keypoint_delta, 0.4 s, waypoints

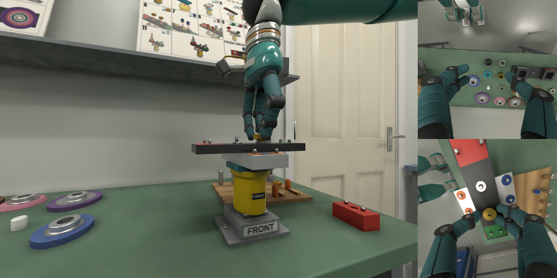R 96 -13 253, 0 100 0, -2 0 100, 23, tips 0 -18 144, 12 24 146, -12 19 146. L -268 -75 55, 1 100 1, -96 1 -27, 64, tips 0 41 145, 12 -40 147, -12 -40 147. Base. Head -18 0. Camera 158, 0 0 100, 100 0 0

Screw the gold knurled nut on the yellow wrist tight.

R502500500530501521471500482t500500500i500496500m500499500 L500501500504499502496500498t500500500i500501500m500501500 B500500500 E500500
